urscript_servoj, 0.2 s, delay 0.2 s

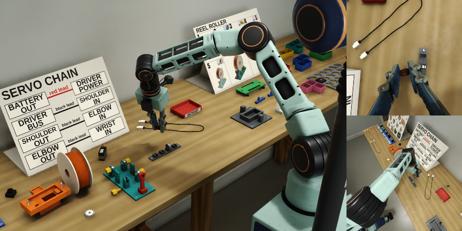R joints 25 54 52 82 115 -71 117, 639 -19 92, 13 -30 -94, -96 -26 -5, 20. Torso joints 361. Camera -405 972 995, 60 -61 -51, -71 -70 0
servoj([0.4278, 0.9460, 0.9104, 1.4323, 2.0134, -1.2347, 2.0467])
rq_move(218)
set_torso([0.361])

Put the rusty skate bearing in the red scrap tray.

servoj([0.4940, 0.9663, 0.8352, 1.3916, 1.8707, -1.1482, 1.8610])
rq_move(235)
